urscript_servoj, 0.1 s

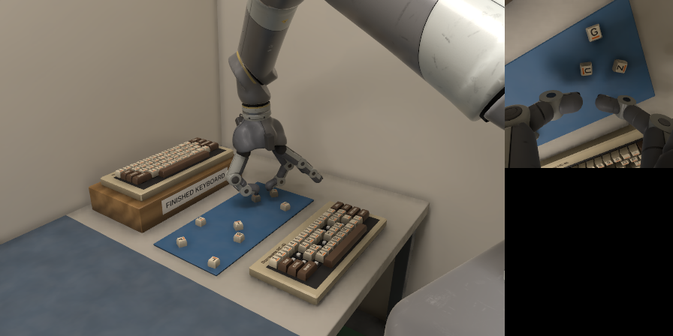R joints -8 57 -26 77 6 62 63, 706 -112 44, -3 -7 -100, -19 -98 7, 15, tips 0 -20 158, 30 124 157, 0 18 160, -30 125 157. Torso joints 812. Camera -16 405 497, 76 -51 -41, -56 -83 0
servoj([-0.1388, 0.9916, -0.4601, 1.3364, 0.1018, 1.0841, 1.0941])
rq_move(230)
set_thumb([0.000, -0.020, 0.158])
set_index([0.030, 0.124, 0.157])
set_middle([0.000, 0.018, 0.160])
set_ring([-0.030, 0.125, 0.157])
set_torso([0.812])

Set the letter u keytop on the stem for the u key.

servoj([-0.0958, 1.0500, -0.4153, 1.2321, 0.0753, 1.0866, 0.9780])
rq_move(229)
set_thumb([0.000, -0.020, 0.157])
set_index([0.030, 0.125, 0.157])
